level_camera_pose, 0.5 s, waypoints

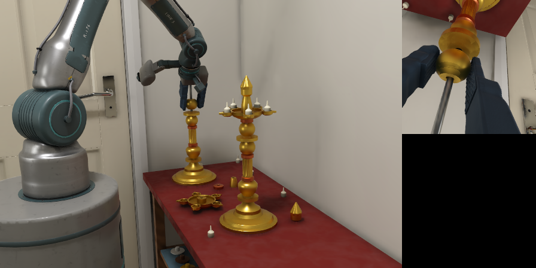R -62 257 1574, -14 84 52, -97 -1 -25, 40. Base. Camera 520, -1 22 97, 100 3 0
R484564643486584552403499475040 B500500500

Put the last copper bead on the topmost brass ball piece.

R484566643486585551403500474050
